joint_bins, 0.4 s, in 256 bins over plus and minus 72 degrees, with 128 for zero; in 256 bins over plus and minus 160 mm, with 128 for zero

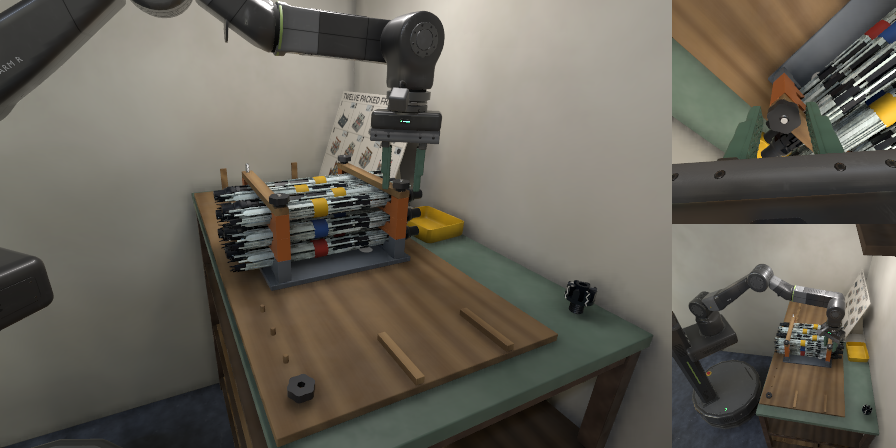R joints 50 68 26 0 86 122, 487 -607 166, 0 0 -100, -14 99 0, 42. Torso joints 443. Base. Camera -151 -734 343, 87 34 -37, 37 -93 1

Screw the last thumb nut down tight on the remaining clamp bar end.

128 127 126 128 131 128 97 128 128 128 128
